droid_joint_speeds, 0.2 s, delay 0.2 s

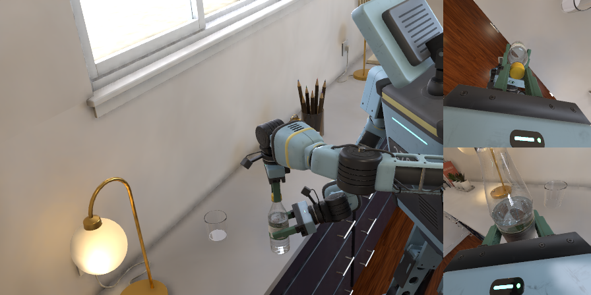R joints 23 21 -53 115 135 73 68, 470 -127 135, 95 -15 -27, -15 -99 2, 59. L joints 108 -12 -96 60 -80 88 -117, 461 -124 264, -1 0 -100, -14 -99 0, 30. Torso joints 504. Camera 777 1030 1079, -13 -87 -47, -97 20 -11

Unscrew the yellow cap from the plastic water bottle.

[0.00, -0.01, 0.00, 0.00, 0.00, 0.00, 0.00, 0.52, 0.05, 0.03, -0.06, 0.06, 0.06, -0.06, 1.95, 0.85, 0.000]
